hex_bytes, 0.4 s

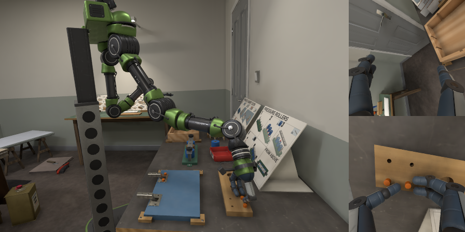R 214 424 587, 0 100 0, -13 0 99, 21, tips 0 -20 129, 12 19 131, -12 19 130. L -59 198 1573, 76 51 40, -31 83 -47, 126, tips 0 75 145, 12 -74 147, -12 -74 147. Base. Camera 443, -1 20 98, 100 5 0

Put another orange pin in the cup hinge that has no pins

7F880480F800800800E3B8008457FE8007B38008007B3802800800800800800800000800800800800800800800800800800800800
